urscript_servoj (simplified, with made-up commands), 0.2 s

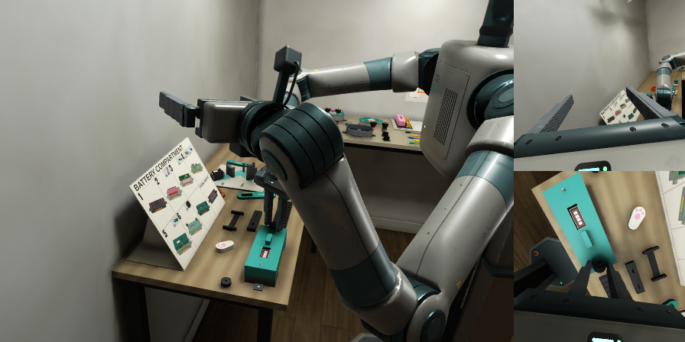R joints 78 20 -105 104 -107 75 39, 521 -36 927, 0 0 -100, 76 -65 1, 37. L joints 40 36 19 103 -83 84 -35, 641 348 1397, 56 -83 -7, -83 -55 -13, 128. Torso joints 867. Camera 519 934 1556, 6 -90 -42, -100 -8 4
right: servoj([1.3585, 0.3509, -1.8352, 1.8210, -1.8662, 1.3023, 0.6736])
right: rq_move(182)
left: servoj([0.6943, 0.6201, 0.3341, 1.8041, -1.4421, 1.4731, -0.6122])
left: rq_move(0)
set_torso([0.867])

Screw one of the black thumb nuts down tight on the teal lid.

right: servoj([1.4011, 0.3401, -1.8924, 1.8217, -1.8402, 1.2502, 0.0509])
